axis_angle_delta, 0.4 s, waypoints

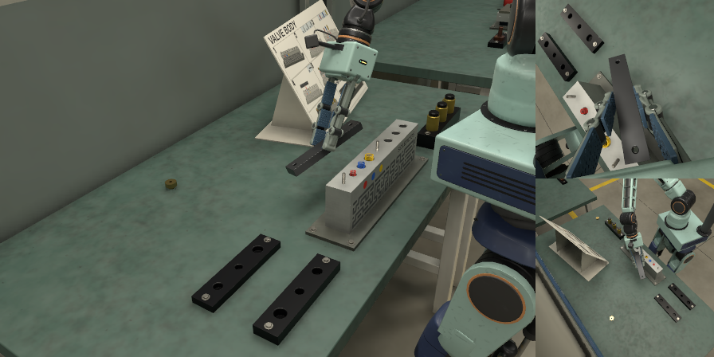R 350 131 974, -6 49 -87, 95 -24 -21, 31. Base. Camera -246 796 1410, 65 -56 -51, -67 -74 -5

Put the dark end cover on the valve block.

position: -3.9 -0.7 1.4; rotation: 0.54 -0.33 0.77 28.5; gripper: 2.1
base: -0.1 0.0 0.0
